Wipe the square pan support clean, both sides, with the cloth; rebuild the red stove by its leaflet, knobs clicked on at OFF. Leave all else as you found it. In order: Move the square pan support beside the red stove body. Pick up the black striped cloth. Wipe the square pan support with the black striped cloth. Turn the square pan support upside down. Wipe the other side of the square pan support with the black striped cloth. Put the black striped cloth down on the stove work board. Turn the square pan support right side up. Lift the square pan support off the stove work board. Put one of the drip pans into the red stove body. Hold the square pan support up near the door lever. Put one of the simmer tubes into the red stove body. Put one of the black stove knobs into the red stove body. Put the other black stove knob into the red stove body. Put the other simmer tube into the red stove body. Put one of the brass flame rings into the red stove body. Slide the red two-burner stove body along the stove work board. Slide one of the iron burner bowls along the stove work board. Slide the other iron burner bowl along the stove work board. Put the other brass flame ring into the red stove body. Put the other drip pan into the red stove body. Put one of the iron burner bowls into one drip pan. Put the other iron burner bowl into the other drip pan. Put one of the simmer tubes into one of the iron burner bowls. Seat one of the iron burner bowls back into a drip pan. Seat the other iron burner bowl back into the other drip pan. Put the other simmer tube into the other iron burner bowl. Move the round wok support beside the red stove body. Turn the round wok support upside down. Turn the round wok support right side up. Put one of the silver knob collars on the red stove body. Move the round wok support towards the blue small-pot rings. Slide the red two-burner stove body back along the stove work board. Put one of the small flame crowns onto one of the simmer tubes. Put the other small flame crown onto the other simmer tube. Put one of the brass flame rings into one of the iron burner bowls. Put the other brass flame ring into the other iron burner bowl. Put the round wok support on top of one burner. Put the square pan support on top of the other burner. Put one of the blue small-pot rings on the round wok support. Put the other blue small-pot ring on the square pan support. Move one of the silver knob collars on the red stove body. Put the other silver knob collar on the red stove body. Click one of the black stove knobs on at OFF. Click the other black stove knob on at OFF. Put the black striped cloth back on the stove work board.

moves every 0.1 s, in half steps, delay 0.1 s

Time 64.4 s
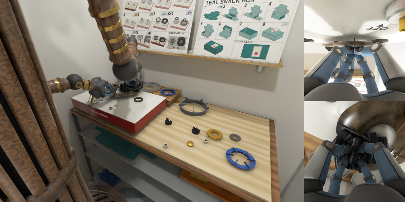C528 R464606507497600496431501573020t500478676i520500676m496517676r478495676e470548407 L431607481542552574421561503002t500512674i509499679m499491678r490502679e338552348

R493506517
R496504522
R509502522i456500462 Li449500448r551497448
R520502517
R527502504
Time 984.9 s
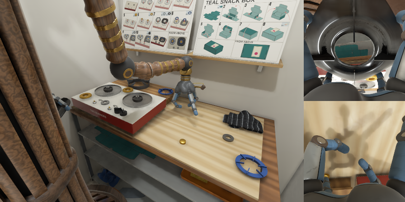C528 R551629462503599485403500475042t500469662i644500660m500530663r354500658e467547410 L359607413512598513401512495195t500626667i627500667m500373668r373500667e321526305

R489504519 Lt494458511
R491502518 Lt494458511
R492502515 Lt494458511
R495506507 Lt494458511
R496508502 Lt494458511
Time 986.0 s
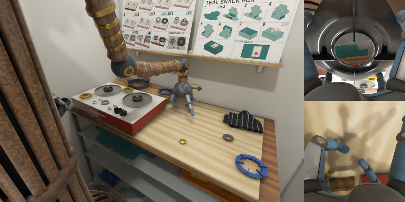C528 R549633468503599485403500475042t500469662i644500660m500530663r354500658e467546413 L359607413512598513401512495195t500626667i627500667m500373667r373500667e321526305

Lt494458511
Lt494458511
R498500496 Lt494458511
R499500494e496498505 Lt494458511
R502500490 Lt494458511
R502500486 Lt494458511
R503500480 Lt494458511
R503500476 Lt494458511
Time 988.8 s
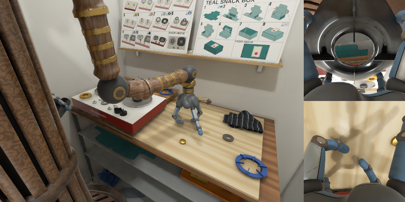C528 R548633425504599485403500475042t500469662i644500660m500530663r354500658e464556373 L359607413512598513401512495195t500626667i627500667m500373667r373500667e321526305

R500476496 Lt494458511
R499470498 Lt494458511
R497474499 Lt494458511
R497484499 Lt494458511
Lt494458511
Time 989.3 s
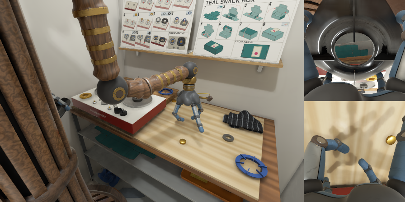C528 R548627424504599485403500475042t500469662i644500660m500530663r354500658e464556371 L359607413512598513401512495195t500626667i627500667m500373667r373500667e321526305

Lt494458511
R500498500 Lt494458511
Lt494458511
R501498506 Lt494458511
R503498514502500499500 Lt494458511
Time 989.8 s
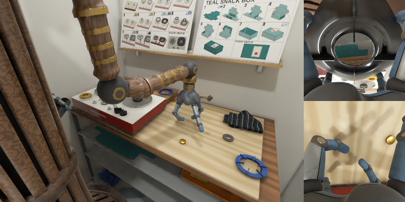C528 R548627424503599485403500476042t500469662i644500660m500530663r354500658e464556371 L359607413512598513401512495195t500626667i627500667m500373667r373500667e321526305

R505498527503502496500 Lt494458511
R507498539 Lt494458511
R509498554503502496500 Lt494458511
R513498561504502494500e495492561 Lt494458511
R513500565504502494500 Lt494458511
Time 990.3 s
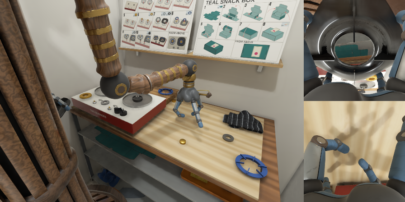C528 R551627435505599487403502477042t500469662i644500660m500530663r354500658e464555380 L359607413512598513401512495195t500626667i627500667m500373667r373500667e321526305

R511500566504502494500 Lt494458511
R511498562504504494500 Lt494458511
R511498562506504495500 Lt494458511
R511502557504502495500 Lt494458511
R509504552503500496500 Lt494458511
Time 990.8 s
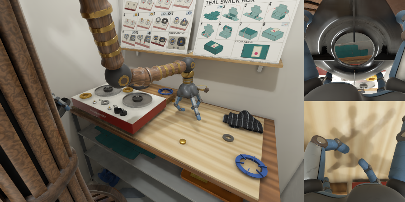C528 R555628453509599490402507480042t500469662i644500660m500530663r354500658e464552397 L359607413512598513401512495195t500626667i627500667m500373667r373500667e321526305

R507506548 Lt494458511
R505508545 Lt494458511
R504508538 Lt494458511
R501506529 Lt494458511
R501502520 Lt494458511
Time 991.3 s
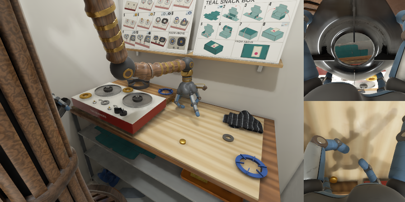C528 R557630465510599491402508480042t500469662i644500660m500530663r354500658e467547409 L359607413512598513401512495195t500626667i627500667m500373667r373500667e321526305

R501500511 Lt494458511
R500500504 Lt494458511
Lt494458511
Lt494458511
Lt494458511
R497498499 Lt494458511
R497502499 Lt494458511
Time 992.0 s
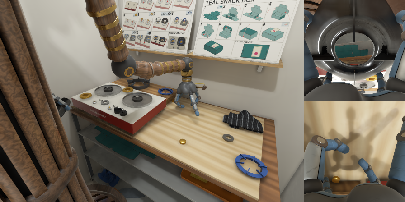C528 R557631468511599491402509480042t500469662i644500660m500530663r354500658e468546412 L359607413512598513401512495195t500626667i627500667m500373667r373500667e321526305

R496508502 Lt494458511
R496516506 Lt494458511
R496520509 Lt494458511
R492516511 Lt494458511
R486512512501500497500e493498508 Lt494458511
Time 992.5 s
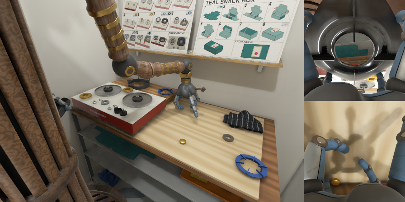C528 R557635469510599491402508480042t500469662i644500660m500530663r354500658e469546413 L359607413512598513401512495195t500626667i627500667m500373667r373500667e321526305

R480504513 Lt494458511r562500512
R476500515 Lt494458511
R477498512 Lt494458511
R479498511 Lt494458511
R484498508 Lt494458511
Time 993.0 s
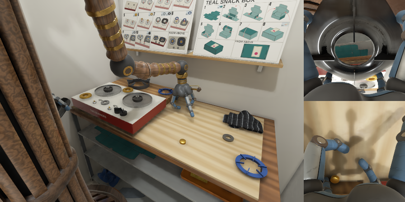C528 R552636473512599491402510480042t500469662i644500660m500530663r354500658e466546413 L359607413512598513401512495195t500626667i627500667m500373668r373500667e321526305

R489498505 Lt494458511
R491498500 Lt494458511
R493498495 Lt494458511
R493498490 Lt494458511
R491496487 Lt494458511
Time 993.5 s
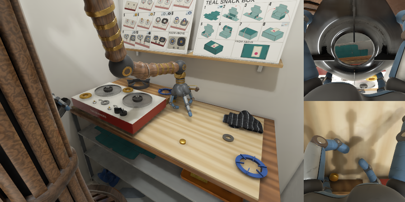C528 R549637474512599491402510480042t500469662i644500660m500530663r354499658e465546413 L359607413512598513401512495195t500626667i627500667m500373668r373500667e321526305

R488498481r499501499 Lt494458511
R486498480 Lt494458511
R485498479 Lt494458511
R485498479501500502500 Lt494458511
R488498481 Lt494458511
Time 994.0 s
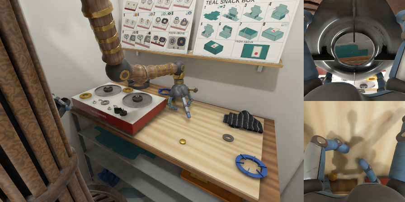C528 R546636470512599491402510481042t500469662i644500660m500530663r354500658e463549407 L359607413512598513401512495195t500626667i627500667m500373668r373500667e321526305

R490498485 Lt494458511
R492498488 Lt494458511
R494500492 Lt494458511
Lt494458511
Lt494458511
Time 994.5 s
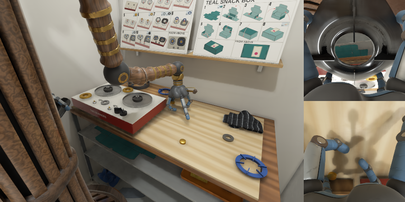C528 R544636467511599492402509481042t500469662i644500660m500530663r354500657e462551402 L359607413512598513401512495195t500626667i627500667m500373668r373500667e321526305

Lt494458511
Lt494458511
Lt494458511
R498498496 Lt494458511
R496498493 Lt494458511r562499512
R492498488r500501500 Lt494458511
R490498485 Lt494458511
R490498480 Lt494458511
R493498477 Lt494458511
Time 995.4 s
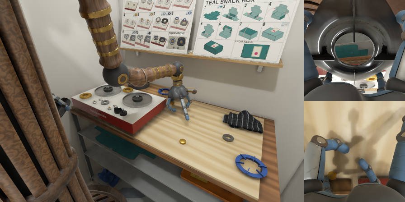C528 R543636465511599492402509481042t500469662i644500660m500530663r354500657e461551399 L359607413512598513401512495195t500626667i627500667m500373667r373500667e321526305

R494498476 Lt494458511
R496500475 Lt494458511
R501498475r500499500 Lt494458511
R502498474 Lt494458511
R503498476 Lt494458511
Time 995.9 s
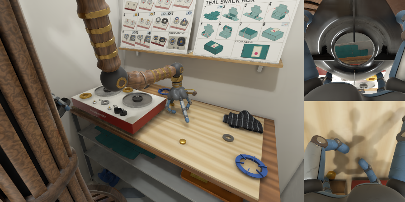C528 R542636459511599492402509480042t500469662i644500660m500530663r354501657e461553392 L359607413512598513401512495195t500626667i627500667m500373667r373500667e321526305

R503498476 Lt494458511
R502500477 Lt494458511
R500498482 Lt494458511
R500498487 Lt494458511
R500498491 Lt494458511
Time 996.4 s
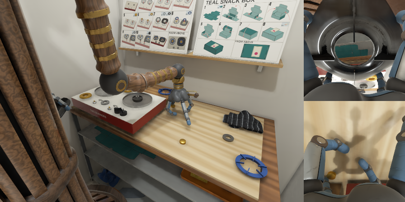C528 R543636453511599492402509481042t500469662i644500660m500530663r354500657e461555387 L359607413512598513401512495195t500626667i627500667m500373667r373500667e321526305

R499498494 Lt494458511
Lt494458511
Lt494458511
Lt494458511
Lt494458511
R496500500 Lt494458511
R492500502498498501500 Lt494458511
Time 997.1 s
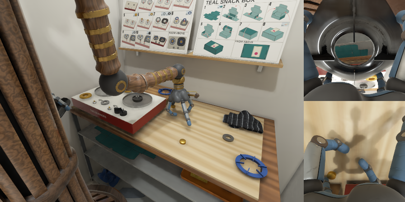C528 R543636452511599492402509481042t500469662i644500660m500530663r354500657e461555386 L359607413512598513401512495195t500626667i627500667m500373667r373500667e321526305

R487498500 Lt494458511
R483498497 Lt494458511
R484498495 Lt494458511
R487498493 Lt494458511
R494498492 Lt494458511
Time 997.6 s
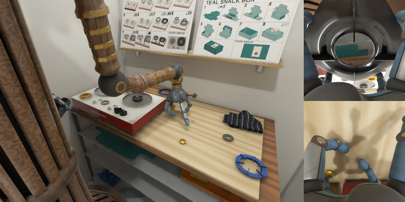C528 R540637452511599491402509480042t500469662i644500660m500530663r354500657e461555384 L359607413512598513401512495195t500626667i627500667m500373667r373500667e321526305

R501498493 Lt494458511
R506498490 Lt494458511
R510498484 Lt494458511
R514498479 Lt494458511
R515498477 Lt494458511
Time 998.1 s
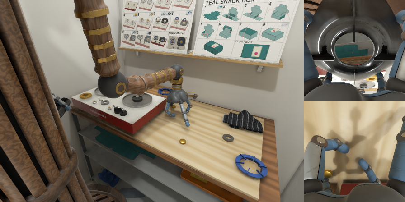C528 R540637450511599491402508480042t500469662i644500660m500530663r354500657e461555381 L359607413512598513401512495195t500626667i627500667m500373667r373500667e321526305

R516500474 Lt494458511
R516500474 Lt494458511
R516498474 Lt494458511
R515498477 Lt494458511
R514498479 Lt494458511
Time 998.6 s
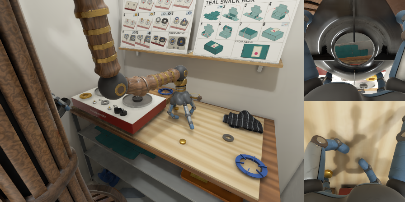C528 R545637443510599491402508480042t500469662i644500660m500530663r354500657e462556379 L359607413512598513401512495195t500626667i627500667m500373667r373500667e321526305

R511498483 Lt494458511
R507498487 Lt494458511
R503498492 Lt494458511
Lt494458511
R499498498 Lt494458511
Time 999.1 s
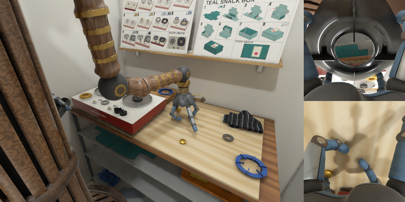C528 R548637440510599491402508480042t500469662i644500660m500530663r354500657e463556378 L359607413512598513401512495195t500626667i627500667m500373667r373500667e321526305

Lt494458511
Lt494458511
Lt494458511
R499494498 Lt494458511
R498486501499502498500 Lt494458511
R497480504500504500500 Lt494458511
R496476509502508499500 Lt494458511
R496478518503518501500 Lt494458511
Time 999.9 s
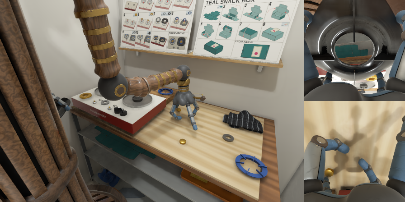C528 R548634440511599491402509481042t500469662i644500660m500530663r354500657e463556378 L359607413512598513401512495195t500626667i627500667m500373667r373500667e321526305

R495480530504528500500 Lt494458511
R493486539504538500500e491494549 Lt494458511
R493494544505544502500e490492559 Lt494458511
R491496547507546501500e492490558 Lt494458511
R494496546507548501500e494488550 Lt494458511r562500512
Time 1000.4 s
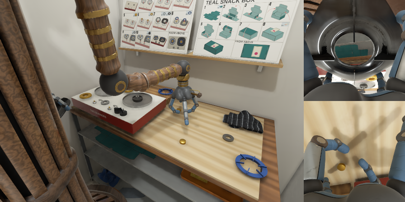C528 R547631449508599492401508510042t500469662i644500660m500530663r354500657e461555388 L359607413512598513401512495195t500626667i627500667m500373667r373500667e321526305

R492496547507548501500e494486550 Lt494458511
R493498544507548501500 Lt494458511
R491500545505546502500 Lt494458511
R495500543505546502500 Lt494458511
R495502539506540504500 Lt494458511
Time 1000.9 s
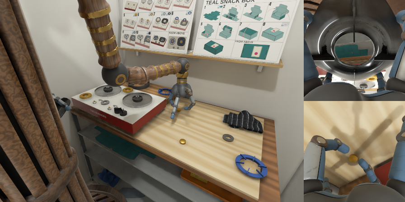C528 R545631462503600496416505553042t500469662i644500660m500530663r354500657e460551402 L359607413512598513401512495195t500626667i627500667m500373668r373500667e321526305

R495504530506534504500 Lt494458511
R497502520504524503500 Lt494458511
R497500513503514501500 Lt494458511
R499500503502506499500 Lt494458511
Lt494458511
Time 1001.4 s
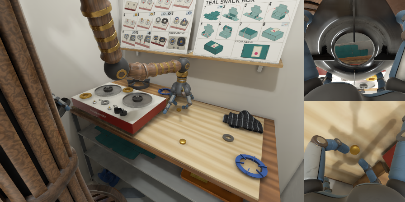C528 R544632470500600499434501575042t500469662i644500660m500530663r354500657e460548410 L359607413512598513401512495195t500626667i627500667m500373668r373500667e321526305

R499498498500500500500 Lt494458511
Lt494458511
Lt494458511
R497506499 Lt494458511
R497514499 Lt494458511
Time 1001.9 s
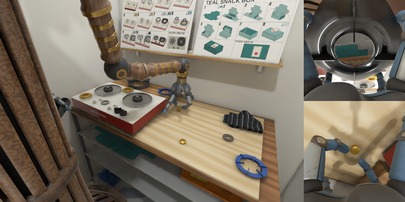C528 R544632470500600499435501576042t500469662i644500660m500530663r354500657e460548410 L359607413512598513401512495195t500626667i627500667m500373668r373500667e321526305

R497522499503498501500 Lt494458511
R497526499 Lt494458511
R497524499 Lt494458511
R499514498 Lt494458511r562499512
R499506498 Lt494458511
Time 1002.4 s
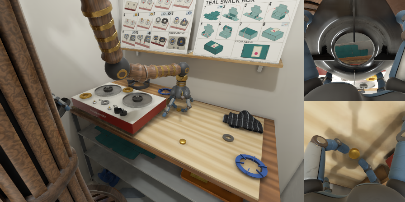C528 R544638470500600500434500575042t500469662i644500660m500530663r354500657e461548410 L359607413512598513401512495195t500626667i627500667m500373668r373500667e321526305

Lt494458511
Lt494458511
Rt500503500i502500498m500498500 Lt494458511
Rt500505500m500495500 Lt494458511
Lt494458511
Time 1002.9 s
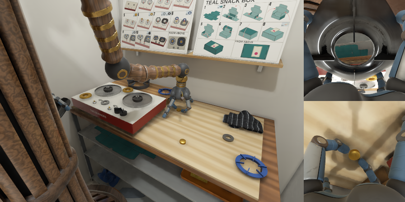C528 R544639470500600500434500575039t500471662i643500660m500529663r354500657e461548410 L359607413512598513401512495195t500626667i627500667m500373667r373500667e321526305

Rt500504500m500495500 Lt494458511
Rt500504500m500495500 Lt494458511
Rt500504500m500495500 Lt494458511
Rt500499500m500499499 Lt494458511
Rt500501498i502500498m500497497r503500503 Lt494458511
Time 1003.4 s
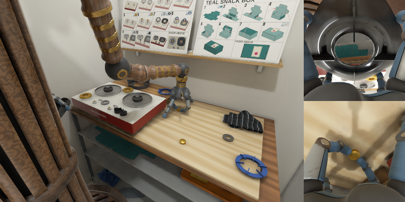C528 R544639470500600500434500575028t500476663i643500661m500523664r354500657e461548410 L359607413512598513401512495195t500626667i627500667m500373667r373500667e321526305

Rt500502498i498500502m500495496r507500506 Lt494458511
Ri495500504m500496497r507500506 Lt494458511
Rt500503499i494500505m500497499r508500506 Lt494458511
R499494498i494500505r508500506e496496509 Lt494458511
R499490498i495500504r508500506e495498507 Lt494458511
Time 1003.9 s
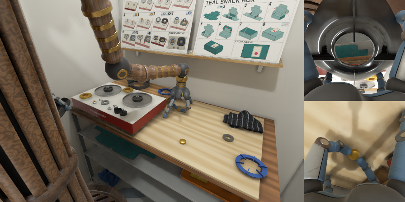C528 R544639470500600500434500575027t500476662i637500665m500522662r362500664e461548410 L359607413512598513401512495195t500626667i627500667m500373667r373500667e321526305

R498480501m500496498r508500505 Lt494458511
R499468498t500502499r508500505 Lt494458511
R499450498r506500504 Lt494458511
R497438499i499500501r507500504 Lt494458511
R497430499r504500502 Lt494458511
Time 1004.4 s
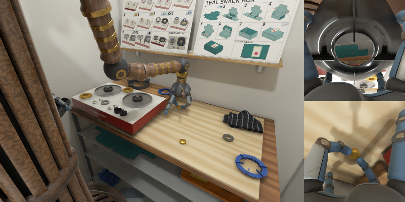C528 R544630470500600500434500575025t500477662i633500668m500522662r374500672e460548410 L359607413512598513401512495195t500626667i627500667m500373667r373500667e321526305

R495426498 Lt494458511
R485432501498502501500r502500501e486496507 Lt494458511
R470440507 Lt494458511
R445456515500504500500 Lt494458511
R423470521500506500500 Lt494458511
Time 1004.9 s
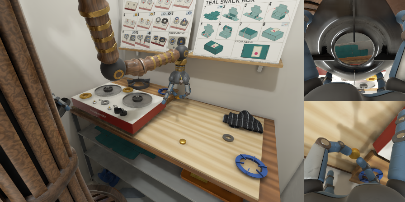C528 R539613472500600500435500576025t500477662i632500669m500522662r378500674e457548409 L359607413512598513401512495195t500626667i627500667m500373667r373500667e321526305

R405480526498508501500e465510471 Lt494458511
R395486527499508503500e465510471 Lt494458511
R389490530499508503500e468510469 Lt494458511
R391492529499508503500e474508471 Lt494458511
R390492531501508502500e475504477 Lt494458511
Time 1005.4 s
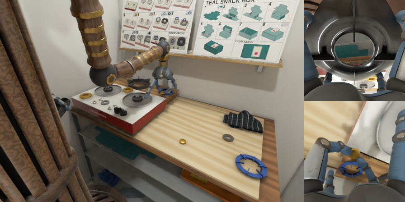C528 R513608479501600500441500581025t500477662i632500669m500522662r379500675e448551400 L359607413512598513401512495195t500626667i627500667m500373667r373500667e321526305

R392492530501508502500 Lt494458511
R391490529499508503500 Lt494458511
R391490529499508503500 Lt494458511
R392490530499508503500e465494502 Lt494458511
R392490530501508502500e459492508 Lt494458511
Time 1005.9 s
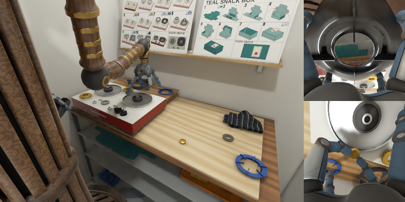C528 R484606488501600500448500585025t500477662i632500669m500522662r379500675e442552394 L359607413512598513401512495195t500626667i627500667m500373667r373500667e321526305

R391490529500508500500 Lt494458511
R393490528500508500500 Lt494458511
R392490530499508503500 Lt494458511
R394492530499508503500e449482519 Lt494458511
R394496530501508502500e446480518 Lt494458511
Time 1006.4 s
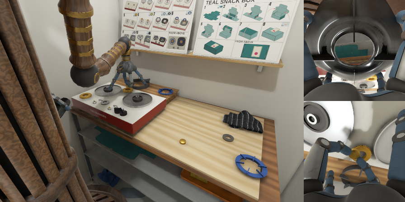C528 R454604497500600500455500589025t500477662i632500669m500522662r379500675e431550396 L359607413512598513401512495195t500626667i627500667m500373667r373500667e321526305

R394498530500508500500e448480517 Lt494458511
R395498527500508500500e449478519 Lt494458511
R399498527501506502500e451476518 Lt494458511
R413502524501506502500 Lt494458511
R433506518 Lt494458511
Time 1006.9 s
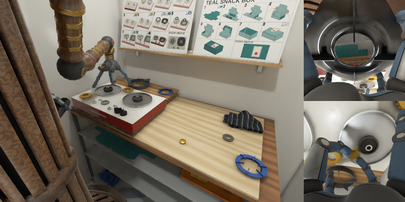C528 R425604505500600500462500592025t500477662i632500669m500522662r379500675e417544401 L358607413512598513401513495195t500626667i627500667m500373667r373500667e321526305

R458506510501502502500 Lt494458511
R479506504501502502500t500503498m499497499 Lt494458511
R494502501 Lt494458511
Lt494458511
Lt494458511
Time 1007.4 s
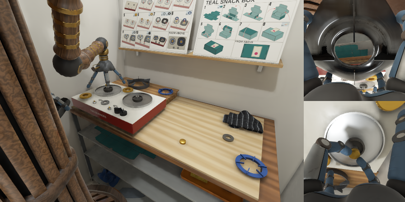C528 R417606508500600500464500593025t500478662i632500669m500522663r379500675e412541404 L359607413512598513401513495195t500626667i627500667m500373667r373500667e321526305

Lt494458511
Lt494458511
Lt494458511r562500512
R504500495 Lt494458511
Lt494458511
Rm500495498 Lt494458511
R504498498 Lt494458511
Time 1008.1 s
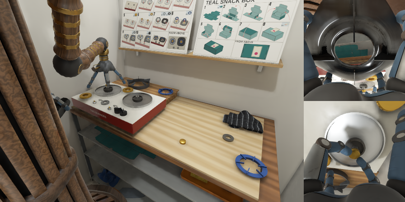C528 R417606507499600500464500593025t500478662i632500669m500522663r379500675e413541404 L358607413512598513401513495195t500626667i627500667m500373668r373500667e321526305

Lt494458511
Lt494458511
R501500497 Lt494458511
R499504498501500497500 Lt494458511
R499508498 Lt494458511
